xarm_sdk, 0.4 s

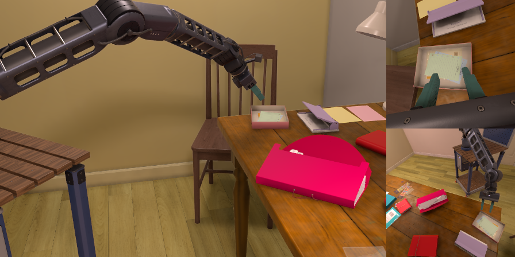R 590 906 130, 39 47 -79, 63 -76 -14, 42. Camera 1287 -644 689, -50 78 -38, 85 53 -4
arm.set_servo_cartesian([589.9, 905.6, 130.3, -169.9, -36.5, 33.8])
arm.set_gripper_position(328)

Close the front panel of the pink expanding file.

arm.set_servo_cartesian([641.4, 815.7, 139.1, -153.4, -15.7, 0.3])
